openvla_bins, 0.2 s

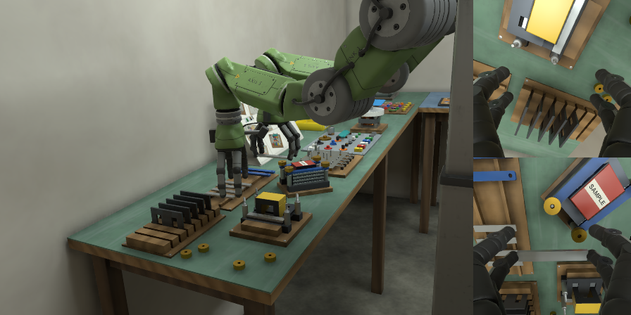R 113 -14 1222, 7 96 29, 86 8 -50, 90, tips 18 -53 146, 18 53 146, -18 54 147, -18 -54 147. L -5 60 1013, 8 95 29, -14 30 -94, 106, tips 18 61 147, 18 -61 147, -18 -61 147, -18 61 147. Base. Camera 464, -7 -96 -28

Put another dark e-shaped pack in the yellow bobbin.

129 137 100 128 128 128 183 128 128 128 128 128 128 128 128 128 128 128 128 97 133 116 134 204 149 214 128 128 128 128 128 128 128 128 128 128 128 128 128 128 128
